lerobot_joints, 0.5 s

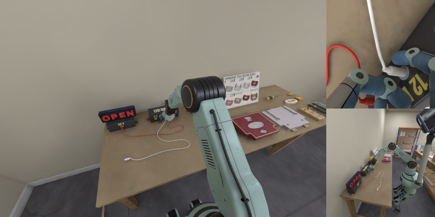R joints 2 41 92 2 20 -2, 609 -25 34, 33 -1 -94, 94 -3 33, 37, tips 0 27 98, 22 13 141, -23 13 141. Torso joints 273. Base. Camera 52 184 709, 70 -23 -67, -31 -95 0
{"j1.pos": 2.4, "j2.pos": 40.7, "j3.pos": 92.3, "j4.pos": 1.9, "j5.pos": 19.8, "j6.pos": -2.3, "grip.pos": 26, "thumb_x.pos": 0.0, "thumb_y.pos": 26.8, "thumb_z.pos": 97.8, "index_x.pos": 22.2, "index_y.pos": 12.9, "index_z.pos": 140.6, "middle_x.pos": -22.7, "middle_y.pos": 13.4, "middle_z.pos": 140.9, "t1.pos": 272.9, "forward.pos": 0.0, "left.pos": 0.0, "turn_left.pos": 0.0}

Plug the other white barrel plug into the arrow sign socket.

{"j1.pos": 2.0, "j2.pos": 33.9, "j3.pos": 101.1, "j4.pos": 3.7, "j5.pos": 17.8, "j6.pos": -5.5, "grip.pos": 14, "thumb_x.pos": 0.0, "thumb_y.pos": -16.8, "thumb_z.pos": 132.1, "index_x.pos": 17.0, "index_y.pos": 9.7, "index_z.pos": 132.2, "middle_x.pos": -17.4, "middle_y.pos": 10.2, "middle_z.pos": 132.5, "t1.pos": 273.0, "forward.pos": -0.1, "left.pos": 0.0, "turn_left.pos": 0.0}
